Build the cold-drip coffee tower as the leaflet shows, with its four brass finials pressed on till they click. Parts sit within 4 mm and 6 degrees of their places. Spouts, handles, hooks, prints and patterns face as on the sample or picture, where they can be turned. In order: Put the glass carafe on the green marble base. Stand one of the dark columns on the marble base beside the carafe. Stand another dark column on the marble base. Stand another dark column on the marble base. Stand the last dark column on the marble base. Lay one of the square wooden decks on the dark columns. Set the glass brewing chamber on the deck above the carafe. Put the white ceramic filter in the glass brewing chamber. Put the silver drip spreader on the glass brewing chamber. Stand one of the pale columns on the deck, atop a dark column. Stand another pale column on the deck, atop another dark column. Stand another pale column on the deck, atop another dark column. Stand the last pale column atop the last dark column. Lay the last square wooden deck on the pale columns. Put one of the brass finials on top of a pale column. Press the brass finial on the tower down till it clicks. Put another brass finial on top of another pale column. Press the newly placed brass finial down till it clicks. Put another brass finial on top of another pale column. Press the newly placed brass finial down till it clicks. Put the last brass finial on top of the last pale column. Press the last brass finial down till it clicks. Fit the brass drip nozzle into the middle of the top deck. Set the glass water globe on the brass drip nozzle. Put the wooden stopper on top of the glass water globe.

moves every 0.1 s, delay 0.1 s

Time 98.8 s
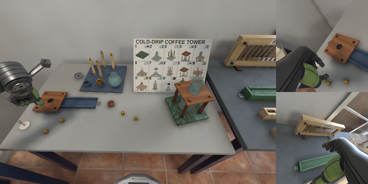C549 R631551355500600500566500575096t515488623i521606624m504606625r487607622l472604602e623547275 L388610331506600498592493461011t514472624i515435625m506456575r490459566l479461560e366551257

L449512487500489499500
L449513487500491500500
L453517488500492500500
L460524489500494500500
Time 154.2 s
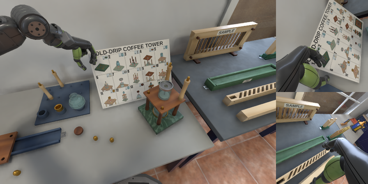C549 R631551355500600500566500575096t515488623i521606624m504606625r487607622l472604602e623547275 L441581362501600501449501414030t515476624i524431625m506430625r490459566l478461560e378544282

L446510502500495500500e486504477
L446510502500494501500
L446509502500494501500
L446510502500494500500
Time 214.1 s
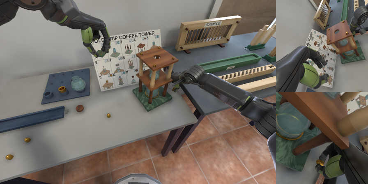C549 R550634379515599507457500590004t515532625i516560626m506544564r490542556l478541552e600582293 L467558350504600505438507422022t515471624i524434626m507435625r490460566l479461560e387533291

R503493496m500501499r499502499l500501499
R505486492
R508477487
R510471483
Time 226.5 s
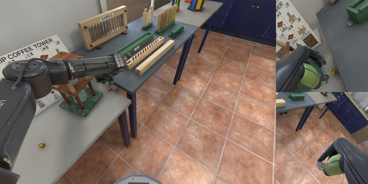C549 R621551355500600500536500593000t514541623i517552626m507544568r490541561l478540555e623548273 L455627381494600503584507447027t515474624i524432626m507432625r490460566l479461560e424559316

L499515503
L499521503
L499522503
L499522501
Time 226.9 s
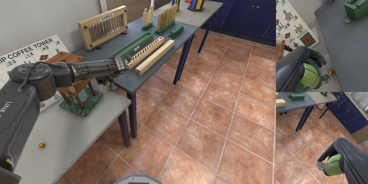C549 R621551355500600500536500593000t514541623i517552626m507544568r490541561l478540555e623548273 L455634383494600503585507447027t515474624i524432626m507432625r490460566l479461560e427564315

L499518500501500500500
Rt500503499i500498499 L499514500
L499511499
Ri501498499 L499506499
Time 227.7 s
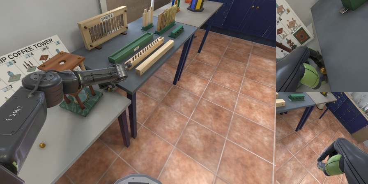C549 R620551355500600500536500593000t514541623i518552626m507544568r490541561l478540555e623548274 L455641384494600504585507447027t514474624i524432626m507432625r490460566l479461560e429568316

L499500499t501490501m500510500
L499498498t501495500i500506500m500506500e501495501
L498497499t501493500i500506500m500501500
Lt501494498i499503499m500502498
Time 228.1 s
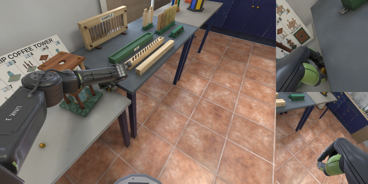C549 R620551355500600500536500593000t514541623i518552625m507544568r490541561l478540555e623548273 L455641383494600504584507447015t515469625i524439626m507439626r490460566l479461560e429566315

Lt501487496i499505498m499507497r500500497l500500498
Lt501487495m499508497
Li499505498r500500497l501500497
Lt500488496i499507498m500509497r500500497
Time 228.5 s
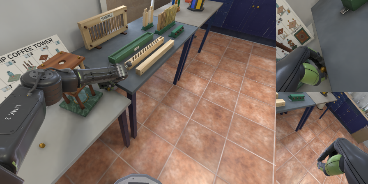C549 R621550355500600500536500593000t514541623i518552625m507544568r490541561l478540555e623548273 L455641383494600504585507447011t516465624i524440625m506439625r490460564l479461558e429566315

Lr500500497l501499497
Lt500487496r500500497
L499494498r500500497l500500498
L500490497r500499497l500500498
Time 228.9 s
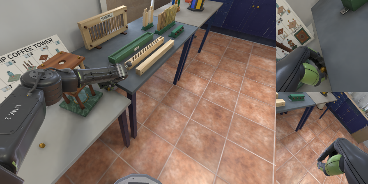C549 R621550355500600500536500593000t514541623i518552625m507544568r490541561l478540555e623548273 L455640383494600504585507447010t515466624i524441625m506440626r490460560l479460555e429566315

L501487495t500486495m500509496l500500498
L501488493t500485495l500499498
Rt501504499 L502489492r499499499
L502491492r499499499l500499499
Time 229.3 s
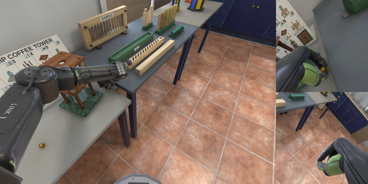C549 R621550355500600500536500593000t514541623i518552625m507544568r490541561l478540555e623548273 L456636381494600504585507447010t515466624i524441625m507440626r490459558l479460552e426563315

L501494494i498507497m499510495l500499499
Lt499484494r500499499
hold
Lt500483494r500498499
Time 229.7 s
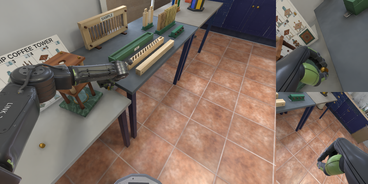C549 R621550355500600500536500593000t515541623i518553626m507544568r490541561l478540555e623548273 L457634379494600504585507447010t515466624i523441625m506440625r490458556l478459551e426563315

L500498499i499507498
Rt500503499 L501494494t500482494
L502488487i499508497m499511495
L503480478500501500500
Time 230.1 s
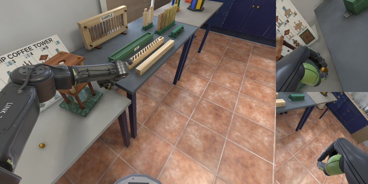C549 R621551355500600500536500593000t514541623i518553626m507544568r490541561l478540555e623548273 L457633378494600504585507447010t515466624i523441625m506440625r490457556l478459551e424561315

L504474472500503500500
L503467472500507500500e481479496
L502463474499512500500e478474494
L500460480499516500500
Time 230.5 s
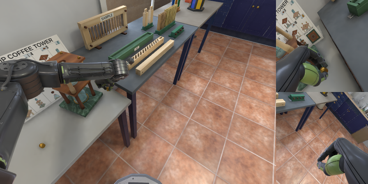C549 R621550355500600500536500593000t514541623i518553626m507544568r490541561l478540555e623548273 L459621367494600505580508441009t514465624i524442624m505440625r490457556l478459551e415553313

L498460486499518500500
L496458492500518500500
L495458496500518499500
L494458497499518499500e478477485
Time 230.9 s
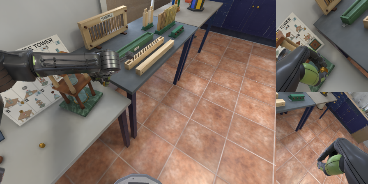C549 R621550355500600500536500593000t514541623i518553626m507544568r490541561l478540555e623548273 L459606363495600506565508424009t514465624i524442624m505440625r490457556l478459551e407546309

L494458498499518500500e479477484
L494457498500518500500e482480484
L494458498500518500500
L494458498500518500500
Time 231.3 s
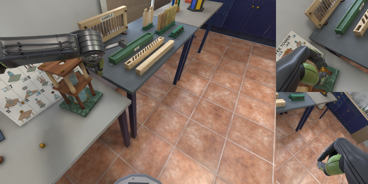C549 R621551355500600500536500593000t514541623i518553626m507544568r490541561l478540555e623548273 L456586362497600506539507408009t514465624i524442624m505440625r490457556l478459551e396535301

L493458498500518499500
L490458500500518499500
L485461502500518500500
L477470507500518500500e483497482
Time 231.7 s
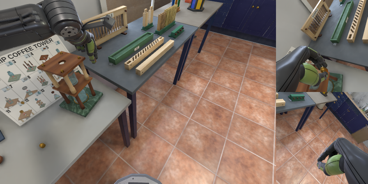C549 R621551355500600500536500593000t514541623i518553626m507544568r490541561l478540555e623548273 L453568362499600506513506401009t514465624i524442624m505440625r490457556l478459551e389532294

L470480512501517500500e482503482
L465494515501514500500e484509485
L465506515500510500500e487511488
L475513511500505500500
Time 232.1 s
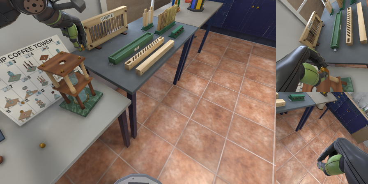C549 R621551355500600500536500593000t514541623i518553626m507544568r490541561l478540555e624549273 L441562368501600507491507401009t514465624i524442624m505440625r490457556l478459551e383534287

L487513505500502500500t499483494i499506498m500512494
L496508501
hold
Rt500502499
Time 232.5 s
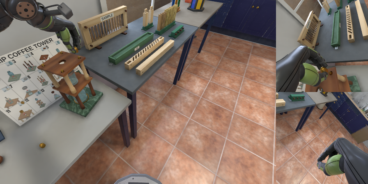C549 R621550355500600500536500593000t514541623i518553626m507544568r490541561l478540555e624548273 L436567370501600506488507401009t514465624i524442624m505440625r490457556l478459551e382536286

hold
L499499499501500500500
L499502498504500499500
L500505497506500497500
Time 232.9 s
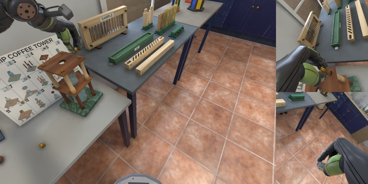C549 R621550355500600500536500593000t514541623i518552626m507544568r490541561l478540555e624548273 L436568370501600509488509401009t514465624i524442624m505440625r490457556l478459551e381537285

L500507496507500496500
L500506496507500496500
hold
L499500499
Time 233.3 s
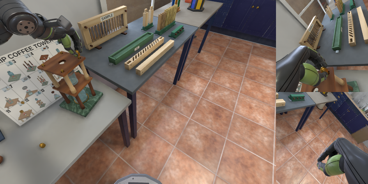C549 R621550355500600500536500593000t514541623i518552626m507544568r490541561l478540555e624548274 L436570370506598517488518402009t514465624i524442624m505440625r490457556l478459551e378540282

hold
hold
L500501499503500500500
Rt500503499 L500503499505500501500
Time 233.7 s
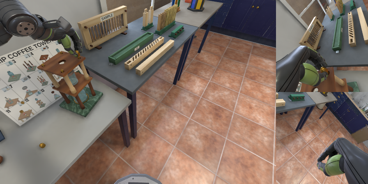C549 R621550355500600500536500593000t514541623i518552626m507544568r490541561l478540555e624548273 L436571370506598519488519403009t514465624i524442624m505440625r490457556l478459551e377541281

Rt501503499 L499505498
L499507499
L499508499
L499507499
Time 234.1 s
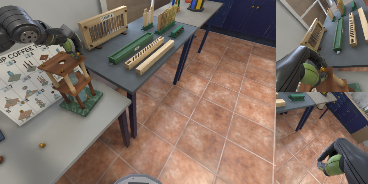C549 R621550355500600500536500593000t514541623i518552626m507544568r490541561l478540555e624548274 L436574370505598521488522403009t514465624i524442624m505440625r490457556l478459551e377542281

L499504499
hold
hold
hold
L499501499t500491497i499503499m500507497
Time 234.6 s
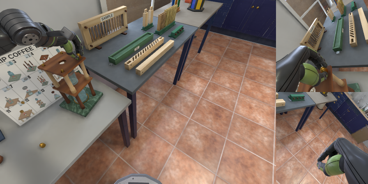C549 R621550356500600500536500593000t514541623i518552626m507544568r490541561l478540555e623548274 L436574370505597522488522403009t514465624i524442624m505440625r490457556l478459551e376542281

L499499499t499500500i500501500m500501500
Lt500502500i500498500m500498500
L499498499t500504500i500496500m500496500
L499494499498500500500t500505500i500494500m500495500r500501502l500501501
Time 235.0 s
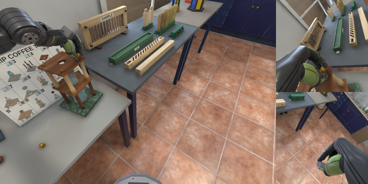C549 R621551355500600500536500593000t514541623i518552626m507544568r490541561l478540555e624548274 L436574370505598521488522403013t514467624i524441625m505438626r490457556l478459551e377542281

L500489500495500501500t501506500i500494501m501496500r500500504l501503503
L501486501491499503500t501503500r500501504l501502505
L501486501489500504500r500503504
L500491500492500503500r500503504
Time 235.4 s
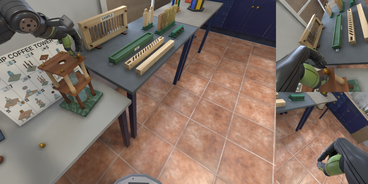C549 R621550355500600500536500593000t514541623i518552626m507544568r490541561l478540555e624548274 L436569370502600510488510401024t514473624i524434625m506434626r490459561l479461555e380538285

Lr500501504l500500502
Lr500499503
Lr500500502l500500502
Lr500500502
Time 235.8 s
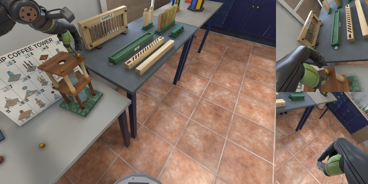C549 R621550355500600500536500593000t514541623i518552626m507544568r490541561l478540555e624548273 L436568370501600507488507401024t515473624i524434625m506434626r490460565l478461558e381537286

Rt500504499 Ll500500502
Ri500496499 L500500500t500496500i500505500m500505500
L499500501
Rt501503499 L499499501t500496501i500506500m500506500
L499499500t500497501i500506500m500506500
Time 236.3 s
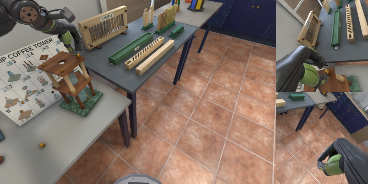C549 R621550355500600500536500593000t514541623i517552626m507544568r490541561l478540555e624548273 L436569370501600507488507401016t515469624i524439626m506438626r490460566l478461560e381538286

Lt500496500i500506500m500506500
Ri501497499 L499500499t500494500i500506500m500506500
L499501499t500494500i500506500m500506500
L499502499t500494500m500505500
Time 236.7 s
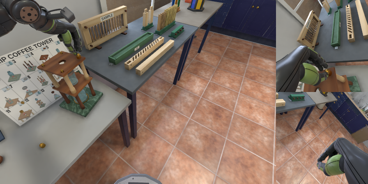C549 R621550355500600500536500593000t514541623i518552626m507544568r490541561l478540555e624548273 L436569371501600507488507401004t515464625i524446626m506445626r490460566l478461560e381538286

Ri500497499 L500505499t500494499i499503499
L500511499t501490497i498505498m500505498r500500499l501500499e499501499
L499517499t501492497i499505499r500500498
L499523499t501492497l501499498
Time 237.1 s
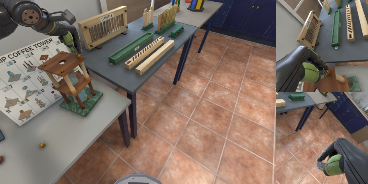C549 R621550355500600500536500593000t514541623i518552626m507544568r490541561l478540555e623548274 L436570371501600509488509401000t515460625i523450625m506449625r490460566l479461559e381538286

L498525499r500500498
L498525499
L497521499496500500500
L498513500
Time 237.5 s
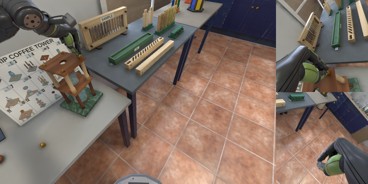C549 R621550356500600500536500593000t514541623i518552626m507544568r490541561l478540555e623549275 L436571372501599511488511401000t515461624i524452625m506449624r490460564l479460557e380539287

L498505500
L499497500
L499494499
hold
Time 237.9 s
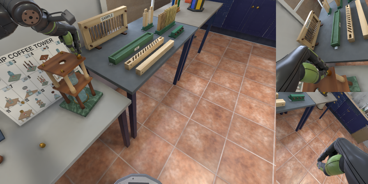C549 R621551355500600500536500593000t514541623i518552626m507544568r490541561l478540555e624548274 L436569371501600507488507401000t515459624i524452625m506450625r490460564l479460557e382537286

L500496498t501492498i499502499
Lt501491497m500503498r500500499l500500499
Lt501490497i498503499m499504498
Rt500503499 L499498499t501493497i499502499m500502498
